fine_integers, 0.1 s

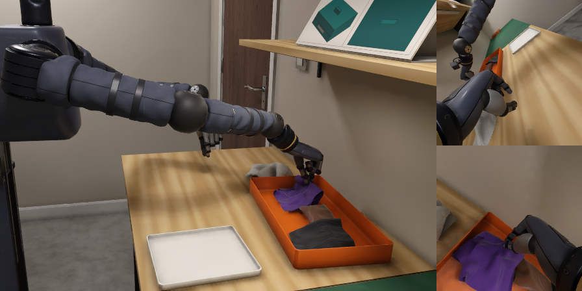R 776 -77 70, 16 0 -99, 99 2 16, 0, tips 15 41 126, 16 54 126, 6 45 63, -10 43 56, -22 42 51. L 509 151 95, 3 -21 -98, -12 97 -21, 10, tips 15 -29 125, 15 -65 125, 7 -44 74, -10 -40 66, -21 -39 60. Base. Camera 265 -1173 520, 20 94 -28, 98 -20 2
77595,-7727,6989,21127,21595,1782,0,1469,4092,12572,1619,5374,12623,645,4474,6272,-1006,4337,5577,-2179,4155,5115,50917,15055,9534,-1855,30982,-3295,987,1520,-2932,12459,1533,-6482,12528,651,-4357,7371,-983,-4017,6579,-2149,-3923,5971,0,0,0

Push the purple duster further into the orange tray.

78134,-7797,5973,21020,21491,1924,0,1759,6602,11595,2106,2901,11549,646,4449,6331,-1019,4367,5551,-2137,4153,5119,50921,15056,9537,-1855,30981,-3295,972,1521,-2897,12441,1538,-6492,12533,645,-4333,7371,-992,-4034,6514,-2150,-3938,5947,0,-1,3
